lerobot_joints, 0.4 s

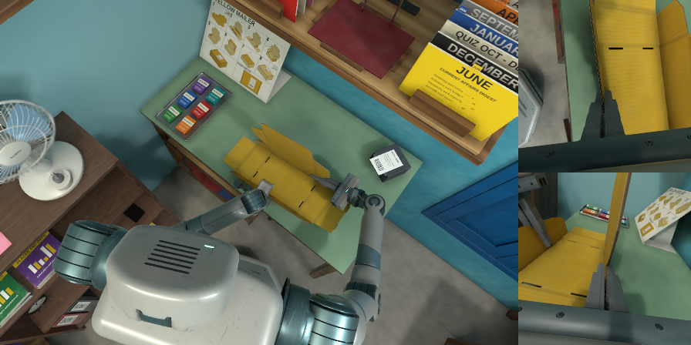R joints 10 23 -9 72 96 -65 81, 588 -185 108, 34 87 -36, 94 -32 12, 3. L joints 7 4 -47 100 -9 -82 -56, 479 -18 52, 42 -6 -90, 87 -23 43, 3. Torso joints 921. Base. Camera 90 -107 1369, 33 10 -94, 30 -96 0
{"right_j1.pos": 10.0, "right_j2.pos": 22.9, "right_j3.pos": -9.2, "right_j4.pos": 72.1, "right_j5.pos": 95.6, "right_j6.pos": -65.1, "right_j7.pos": 80.6, "right_grip.pos": 2, "left_j1.pos": 6.5, "left_j2.pos": 4.1, "left_j3.pos": -47.2, "left_j4.pos": 100.0, "left_j5.pos": -8.7, "left_j6.pos": -81.8, "left_j7.pos": -56.4, "left_grip.pos": 2, "t1.pos": 921.2, "forward.pos": 0.0, "left.pos": 0.0, "turn_left.pos": 0.0}

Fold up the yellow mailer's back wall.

{"right_j1.pos": 17.4, "right_j2.pos": 22.7, "right_j3.pos": -11.2, "right_j4.pos": 60.2, "right_j5.pos": 98.7, "right_j6.pos": -71.4, "right_j7.pos": 94.0, "right_grip.pos": 0, "left_j1.pos": 8.5, "left_j2.pos": 2.4, "left_j3.pos": -46.5, "left_j4.pos": 97.4, "left_j5.pos": -6.8, "left_j6.pos": -84.9, "left_j7.pos": -57.2, "left_grip.pos": 0, "t1.pos": 921.2, "forward.pos": 0.0, "left.pos": 0.0, "turn_left.pos": 0.0}
